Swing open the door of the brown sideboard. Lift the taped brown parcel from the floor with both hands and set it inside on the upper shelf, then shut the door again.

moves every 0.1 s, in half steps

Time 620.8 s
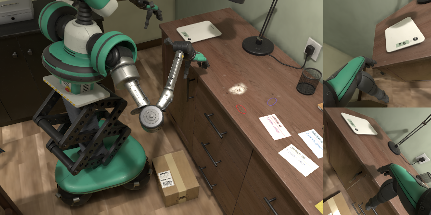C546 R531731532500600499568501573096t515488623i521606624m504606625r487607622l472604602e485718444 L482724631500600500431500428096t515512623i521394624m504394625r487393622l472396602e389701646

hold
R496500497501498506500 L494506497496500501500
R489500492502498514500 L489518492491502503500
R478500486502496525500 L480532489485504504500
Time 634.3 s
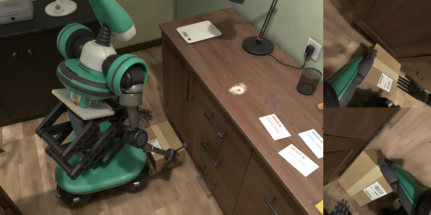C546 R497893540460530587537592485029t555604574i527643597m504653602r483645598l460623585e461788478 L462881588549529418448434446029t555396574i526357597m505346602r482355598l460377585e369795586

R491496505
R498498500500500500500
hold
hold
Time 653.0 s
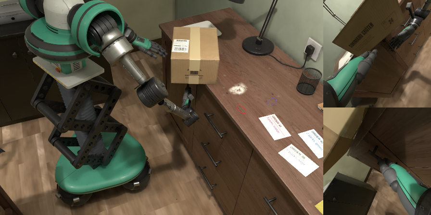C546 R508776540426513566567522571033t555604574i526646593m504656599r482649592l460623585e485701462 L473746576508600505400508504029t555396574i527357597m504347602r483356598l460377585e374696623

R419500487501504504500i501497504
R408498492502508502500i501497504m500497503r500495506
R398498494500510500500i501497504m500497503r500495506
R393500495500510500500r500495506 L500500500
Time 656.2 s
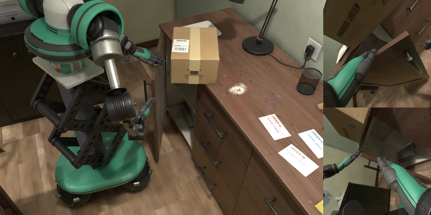C546 R461768521447487584578532554030t555604574i527644597m504653602r482645597l460623585e460693434 L470758574501599514401503486028t554394572i527357597m504347602r483356598l460377585e376704614

R534474505515508521500 L462506500501502504500
R534476505515508521500 L462504500t502502503e482494513
R534476505515508521500 L465504503503502507500t502502503
R534476505515508521500 L469504503t502503504
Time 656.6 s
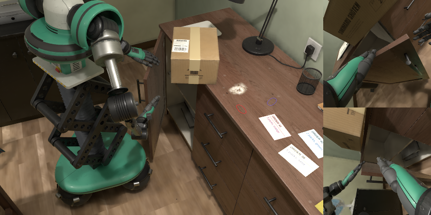C546 R468762522455472584576538553030t555604574i527644597m504653602r482645597l460623585e461694435 L463758574500599515401502487028t554395573i527357597m504347602r483355597l460377585e371703617

R534474505515508521500 L473506502t502503504
R532476505517508521500 L477508503501500506500t503503504
R532476505517508521500 L480508501
R533478507517508521500 L482506501t504504503
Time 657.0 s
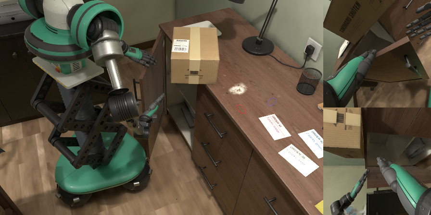C546 R474757523464456583573543554030t555604574i527644597m504653602r482645597l460623585e462695437 L459758574500599514401502486028t554395574i527357597m504347602r483355597l460377585e368703618

R531478507515508519500 L484494499t503504504r499500501
R529478507513506518500 L486478500502502500500t504504503
R525478506514506516500 L492460501503502494500t502502503
R525482506514506516500 L502442502502502490500t502501500r500501500
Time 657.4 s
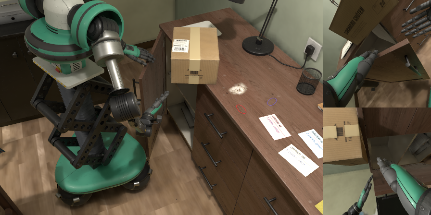C546 R481752524474444579570546555030t555604574i527644597m504653602r482645597l460623585e463695437 L457753574502599515401504487031t557398577i527357597m504347602r482355598l460377585e366702619

R523484506514506516500 L519426507498506490500t499498498r500501500e505476521
R525482506516506517500 L534416513493512491500t499498497e511466530
R527480508517506519500 L544406515489518490500e515458533
R531480509517506519500 L546400515487518490500e517458531
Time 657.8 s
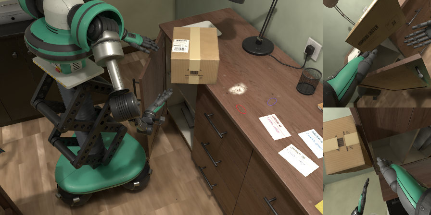C546 R487748525485433573566548558030t555604574i527644597m504653602r482645597l460623585e462697439 L465736576510599510401511496029t556396574i527357597m504347602r482356598l460377585e368696624

R531478509517506519500 L548394516488518488500e522456530
R529480509517506519500 L550396514489516490500e529458525
R527480508517506519500 L559400513491514493500e540460518
R529480509519506519500 L569410511493512495500e555462511
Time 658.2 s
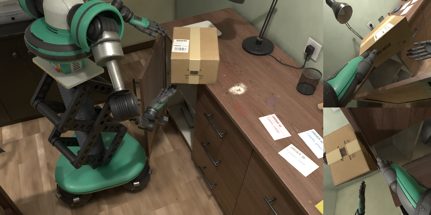C546 R493743527497424565562549561030t555604574i527644597m504653602r482645597l460623585e462699440 L476715579517599502402517506029t556396574i527357597m504347602r482356598l460377585e374688629

R529482509519504519500 L584428507492510501500
R529482509519504519500 L600446506493508509500
R529482509517504519500 L611464503494504515500
R527482510519506519500 L615476502496500515500
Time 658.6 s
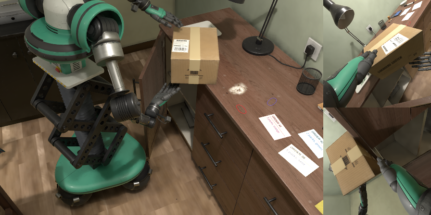C546 R499740528510416554557549566030t555604574i527644597m504653602r482645597l460623585e462700442 L496705580509599496401510510029t556396574i527357597m504347602r482356598l460377585e392680626

R527482508520504517500 L615484500496498515500
R527482508520504517500 L613486500498496514500
R527482508518504517500 L608488499498496510500e591452435
R523486508516504515500 L600490497499494508500e579438437
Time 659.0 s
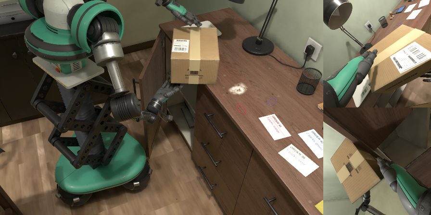C546 R505736529522412542553547570030t555604574i527644597m504653602r482645597l460623585e462702444 L518702579500600494400500508029t556396574i527357597m504347602r482356598l460377585e413672614

R517488507512502512500 L577494500501494504500e561438449
R512492504509502507500 L555496500502494500500e540450462
R506494503505500505500 L528498502502496498500
hold
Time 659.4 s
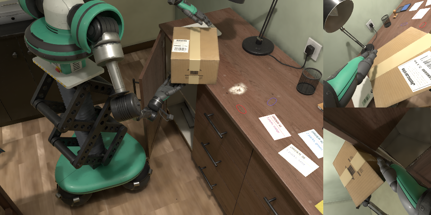C546 R508734530527411537552545573030t555604574i527644597m504653602r482645597l460623585e462703445 L527701579498600495400498505029t556396574i527357597m504347602r482356598l460377585e423661606

hold
hold
hold
R517496509 L500510502500502500500
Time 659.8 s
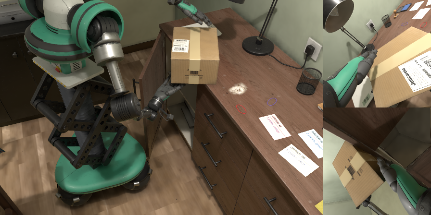C546 R508734530527411537551546573030t555604574i527644597m504653602r482645597l460623585e462703445 L527701579498600495400499505029t556396574i527357597m504347602r482356598l460377585e422662606

R534492515 L501520506500504502500e502498500
R548482520500502498500 L501530508501504504500e502494498
R546476515500502498500 L501534506501504504500e503492496
R531464509503500496500 L500532502499504504500e503494494
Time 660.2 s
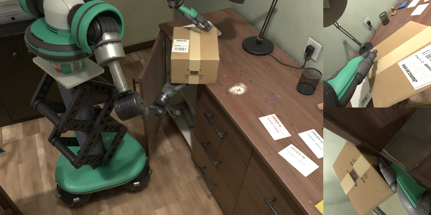C546 R516731533526411536553545572030t555604574i527644597m504653602r482645597l460623585e465703447 L527707580496600495400496507029t556396574i527357597m504347602r482356598l460377585e423661606

R510460502505500497500 L498526500499502504500e503496494
R492462497507502497500t500501500i500497503 L494520499501502504500
R483466495509504497500t499501500i500497503 L491516494501504504500
R471478489507510497500t500501500i500497503r500499502 L486512486501510504500m502503504r501501502
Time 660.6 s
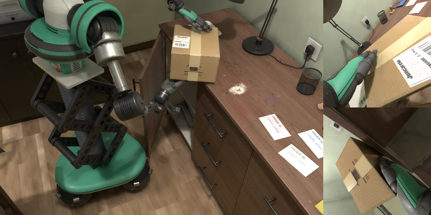C546 R515725533526409534554542573031t555604574i527645595m504656599r482646596l460623585e465701444 L527710580495600496401496510033t556396574i526355595m502342595r481354595l460377585e423661605

R464488486505514497500i500498502m500497504r500498503 L484510475503514507500r501501502e502494498
R456494483503518496500m500496505 L481508467503520507500m503505506r502501502e502486500
R452494482505520497500t499500500i500496504m501495506 L477506464505522507500i500502503m504506507r502503504
R448494482505524497500t501500500 L476506462505524507500m504507508r502503504
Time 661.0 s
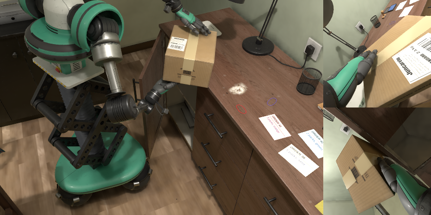C546 R506725529530410530563543565031t555604574i526645594m504655599r482646597l460623585e458701441 L524710574495600499402496521033t556396574i526354594m503342596r482353595l460377585e422659607

R446494481505524497500i501496504m501495506 L476508460505524507500i500503504m504507509
R452498484503520496500t501500500m501495506r500498502 L477514464504520511500
R463500488503516496500i500494506m501494506 L478520472504516515500i501504505m503507509r502502502
R483502495502510498500t499500501i500494507r500499500 L482526485505510519500i500504505m503509511
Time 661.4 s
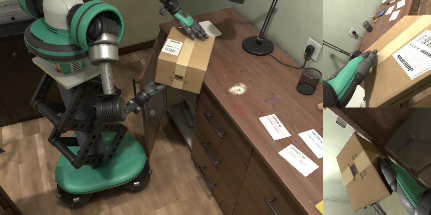C546 R497725526534410527571543556030t556604574i527644595m504654601r482644599l460623585e449703441 L521710568494600502406494532033t556396574i527354594m504342596r482353595l460377585e423659607

R496504497i500494507m501495506r500501499 L485530496505506521500m503510512r501503503
Rm501495506 L488532500i500506506r501505506
Ri499496505m500496505r500501499 Li500506507
Ri499496505 Li500507507m503512515r501506507
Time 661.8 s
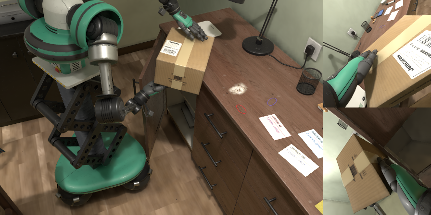C546 R497726526534410526571543556029t555604575i527644596m505653602r482645598l460623585e448703441 L520710568494600501406494533034t556396574i527354593m504341595r482352594l460377585e422660607

R504502501500500500500t501500500 L504502501500500502500i500507508m503513515r501507508
Rm500496504 Lm503515517r501508509
R502498500t501500500 L502504500i500506506m503513513
Li500499499m501511511r500499499
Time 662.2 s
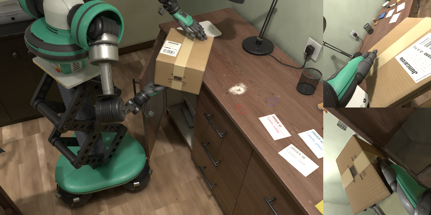C546 R497726525535411527570545555029t557604574i527643598m504652603r482645597l460623585e448703441 L521709568497600500406497533027t556396574i527361601m506348604r483359602l460377585e422660608

Rt501500500m501497502 Lm501511510
R502498500t499500500i499497503m501497503 L494512501i500497497r500498498
R502500500 L491516503i500497497r500498497
R500504500500500498500m501498503 L485520504m501510509r499498498
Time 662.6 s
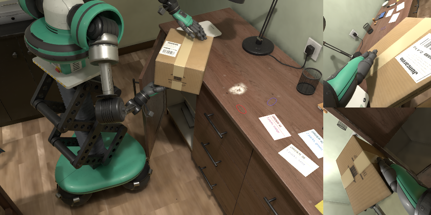C546 R497727525535410527570544555029t556604574i527643597m504653602r482645597l460623585e448703441 L521709568497600500406497533029t556396574i527357597m505347603r483357599l460377585e421660608

R500512500m501497504 L481522505
R502518500m501497503 L479520505
R504522503 L483518503m500511510
R510522504500496500500 L490518502m500511510
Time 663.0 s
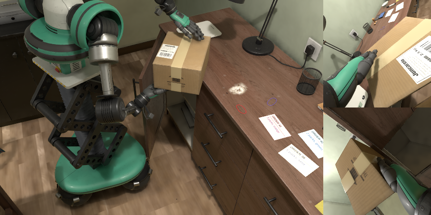C546 R497731526535410527571544555028t556603574i526641599m505651604r482645597l460623585e448705443 L517710569498600500406498533029t556396574i527356597m505347602r482355598l460377585e419661611

R521520507500490500500 L494516501m500510510
R535516512500484500500i500501499m500501499
R546510517500480498500i501503497m499503497 Lm500510511
R552504518500478500500 Lm500512512
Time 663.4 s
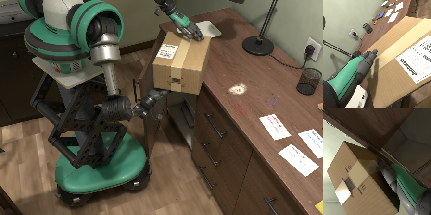C546 R504733528531410531564544563029t556603574i527642598m505652603r482645597l460623585e454706445 L517710569497600500406497533030t556396574i527356597m505346601r482355598l460377585e419661611

R557500521500476500500 Lm500511512
R559496521500474502500 Lm500512512
R560492519496474499500
R552488514494478499500 Lm500511511
